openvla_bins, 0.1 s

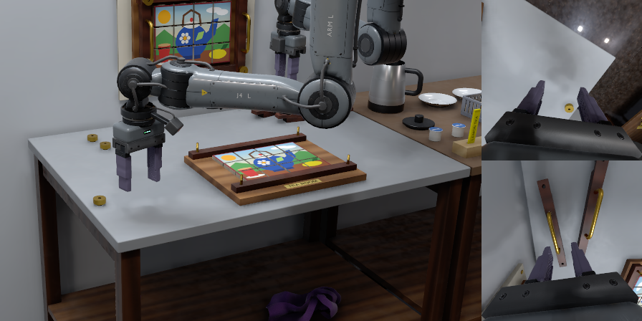R 125 -231 2224, -4 93 36, 64 30 -71, 37. L -203 37 1609, -3 93 37, -69 25 -68, 64. Base. Camera 707, 3 -93 -37

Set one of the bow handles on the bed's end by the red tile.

128 129 134 128 128 128 101 128 128 128 128 128 128 174 128 128 128
